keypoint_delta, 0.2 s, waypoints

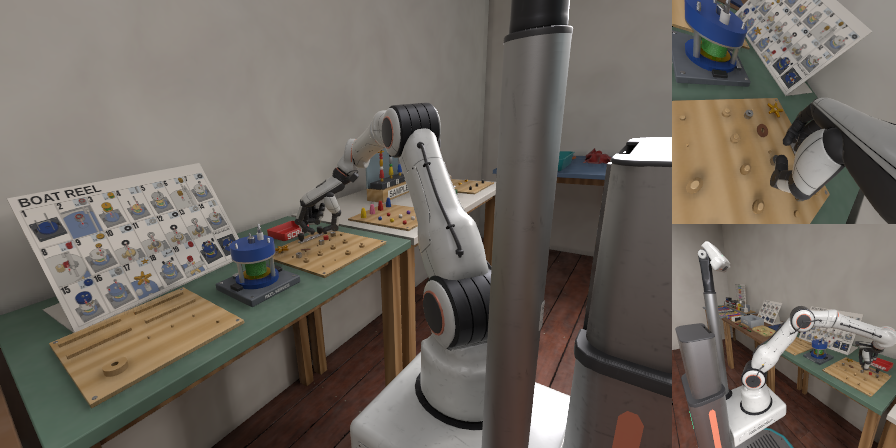R -86 389 1135, -4 100 0, -100 -4 4, 10, tips 25 44 155, 25 89 157, 9 61 105, -14 57 94, -30 56 84. Base. Camera 426, -2 30 95, 100 8 0

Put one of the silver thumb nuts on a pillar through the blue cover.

R504508506501500501501501500t500500500i500500500m500500500r500500500l500500500 B500500500
